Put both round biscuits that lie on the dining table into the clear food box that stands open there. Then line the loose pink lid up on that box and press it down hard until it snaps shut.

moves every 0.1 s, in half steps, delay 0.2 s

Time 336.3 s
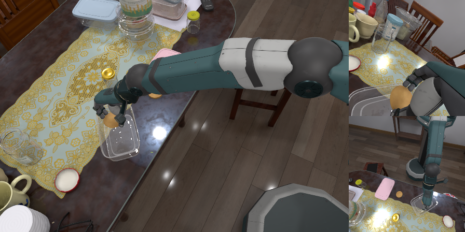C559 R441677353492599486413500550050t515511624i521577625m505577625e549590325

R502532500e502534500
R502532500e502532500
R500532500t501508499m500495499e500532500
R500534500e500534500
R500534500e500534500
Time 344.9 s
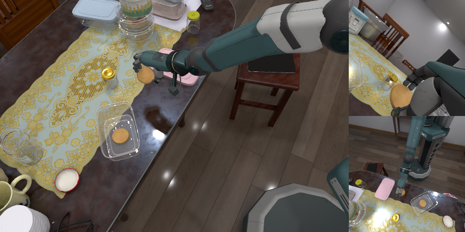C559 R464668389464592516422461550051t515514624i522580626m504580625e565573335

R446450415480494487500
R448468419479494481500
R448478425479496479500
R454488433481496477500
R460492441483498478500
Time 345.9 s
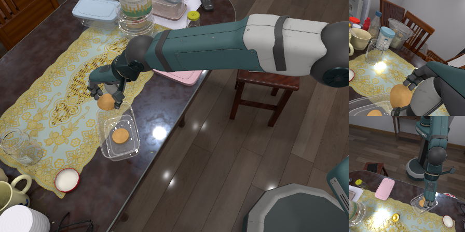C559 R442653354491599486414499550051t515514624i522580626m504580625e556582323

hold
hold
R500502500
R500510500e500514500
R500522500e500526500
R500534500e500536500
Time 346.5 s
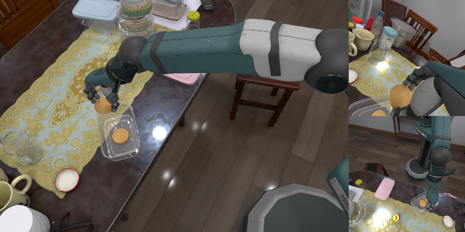C559 R442653353491599486413500550051t515514624i522580626m504580625e555583323

R500542500e498542500
R502554500e498550500
R500560500e498554500
R500556500e498552500
R500548500e500548500
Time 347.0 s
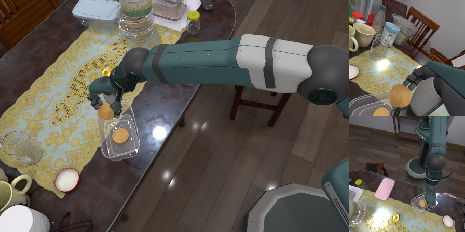C559 R442665353491599486413500550051t515514624i522580626m504580625e555594323

R502544500e500546500
R500546500e500548500
R500546500e500548500
R500548500e500548500
R502546500e500546500
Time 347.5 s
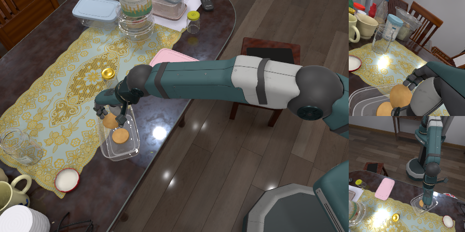C559 R442678353491599486413500550051t515514624i522580626m504580625e555607323

R502548500e500548500
R500544502e500548500
R500546500e500550500
R500548500e498550500
R500546500e500548500
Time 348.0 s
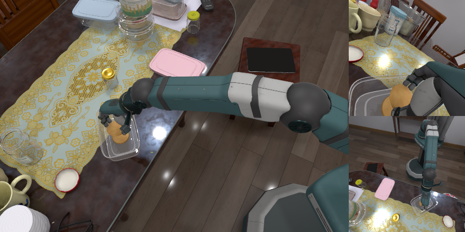C559 R442690353491599486413500550051t515514624i522580626m504580625e555619323

R500538500e500544500
R502526500e502534500
R502512500
hold
hold
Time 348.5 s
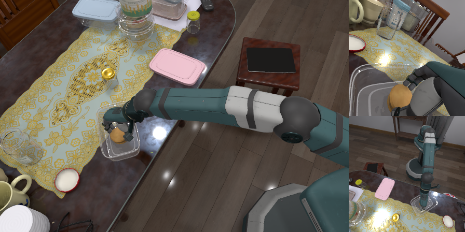C559 R442700353491599486413500550051t515514624i522580626m504580625e556629322

R500502500
hold
Rt502508500i499494499
Rt501504500i500497500m500499500
Rt499500500i500501500m500501500
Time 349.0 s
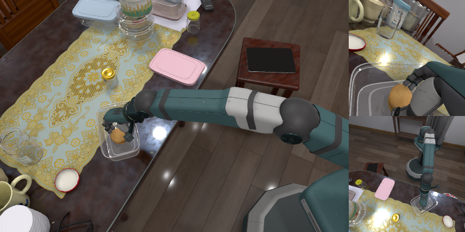C559 R442699353491599486413500550051t515514624i522580626m504580625e555628323

Rt499498500i500503500m500503500
Rt500497500i500503500m500503500
hold
Rt500498500
hold
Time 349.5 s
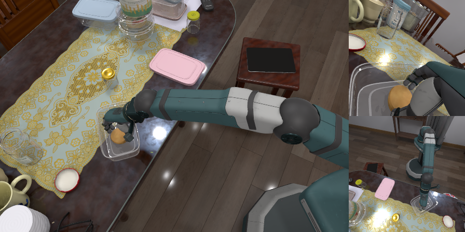C559 R442700353491599486413500550057t515511625i521583626m504583625e555628323

hold
R500484500
R500458500500500502500
R502430500502502512500
R506416498509502528500
R522420515515502538500
R545436543521504541500
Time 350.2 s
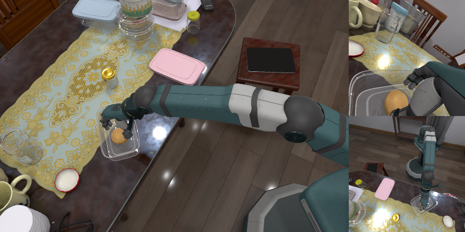C559 R442690353486598487414494551058t515510625i521583626m504583625e560619321

R566460574521506531500
R581482594518510518500
R587498604516512508500
R587502608516512504500
R587502608516512502500
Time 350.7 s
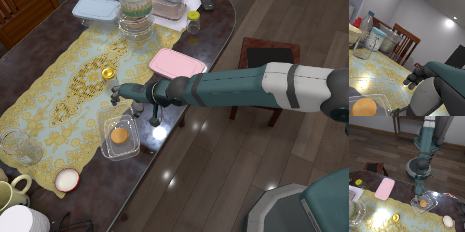C559 R455678369460591504422463551058t515510625i521583626m504583625e574602324

R587500608518514502500
R589502610518514500500
R589502610516514500500
R583512612514516500500
R577522612510518500500
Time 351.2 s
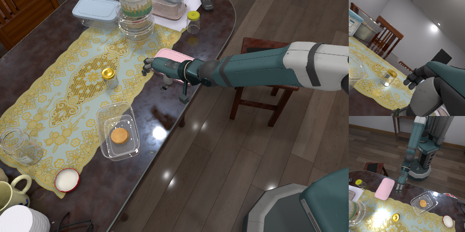C559 R477678397459589523429454554058t515510625i521583626m504583625e583598332

R567530608506518498500
R557534598502516498500
R550536591500514498500
R544534583500514498500
R538528571500512500500
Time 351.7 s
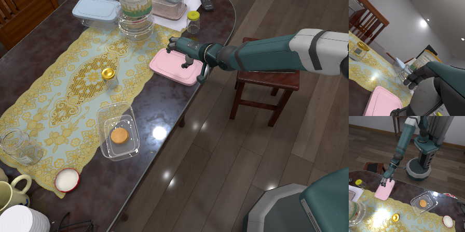C559 R493684424464587533437451560058t515510625i521583626m504583625e586603343

R534524561500510500500
R529520551500508500500
R525516543500506500500
R517512528500504500500
R508506514
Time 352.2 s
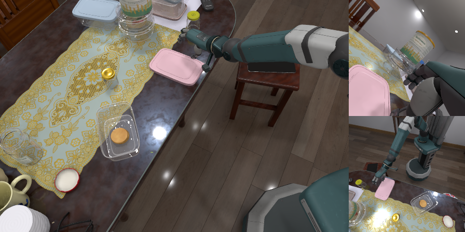C559 R502691440468588536443452566058t515510625i521583626m504583625e586610350

hold
R502500502500500500500
Rt500501500i500499500m500499500
R504506508500502500500t500510500i500490500m500489500
R513516520t500504500i500498500m500499500
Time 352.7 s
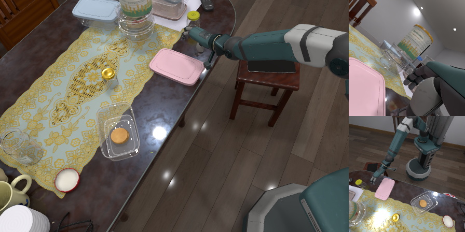C559 R503692443469588536444452567058t515510625i521583626m504583625e586610351

R513530520500504500500t500504500i500497500m500496500
R506542510t500504500i500495500m500495500
R498538488500498500500m500495500
R491520468500496500500t500500499i500498500m500499500
R487504452500494500500t500505499i500496499m500498500
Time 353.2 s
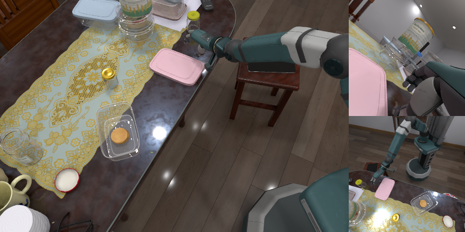C559 R505700445469588537445452568040t515519625i521574626m504574625e585615354

R485500448500494500500t500502500i500499500m500499500
R483500448500492500500
R481500449500492500500i500501500
R479498453500492500500
R477500455500492500500
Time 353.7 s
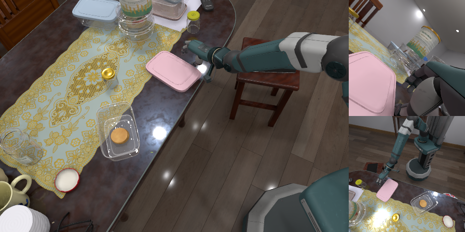C559 R501700433467588535441452564037t515521624i521572626m504573625e584611349

R477500461500494500500
R479500469500494500500
R484484482
R492464494
R476458503500498502500
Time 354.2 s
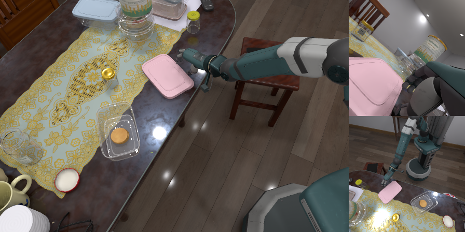C559 R496700424465587534437452561037t515521625i521572625m504573625e582609346

R444472508502496504500
R416490512506492506500
R402498513508492508500
R402500513506492508500
R404502513506492508500
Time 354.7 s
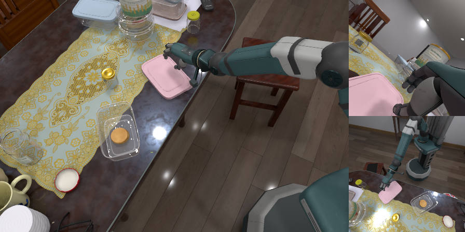C559 R481693426461585535436448557037t515521625i521572625m504573625e577614346

R414502512506494508500
R422500508506494508500
R430500508506494506500
R438500508504496506500
R448502505504496506500
